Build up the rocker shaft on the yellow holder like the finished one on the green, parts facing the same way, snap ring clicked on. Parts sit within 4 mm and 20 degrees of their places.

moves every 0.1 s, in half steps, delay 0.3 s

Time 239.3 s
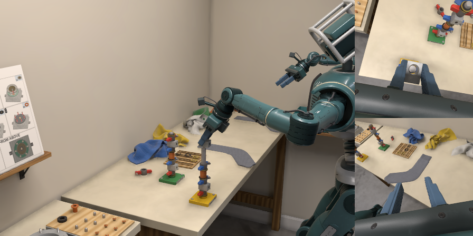C517 R625620778421558480476500597043e742590774 L521641625455587523545500589027e592603555

L500512500
L500512500
L500510500
L502506499
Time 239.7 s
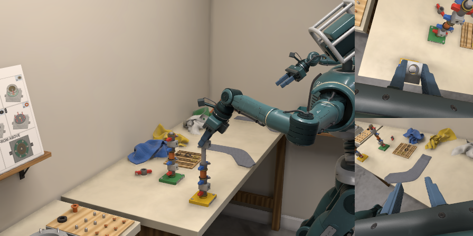C517 R625620778421558480476500597043e742590774 L521642625456587523545500589027e592603555

hold
L500500500
hold
L500502500
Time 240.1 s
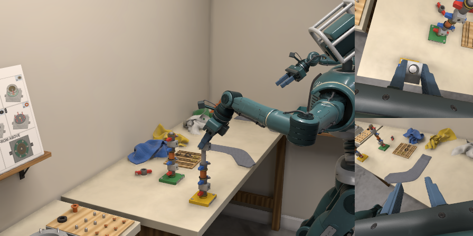C517 R625620778421558480476500597043e742590774 L521644625455587523545500589027e592604555

L500516500
L500532500
L500548500
L500556500
L500548500
L500532500500498500512
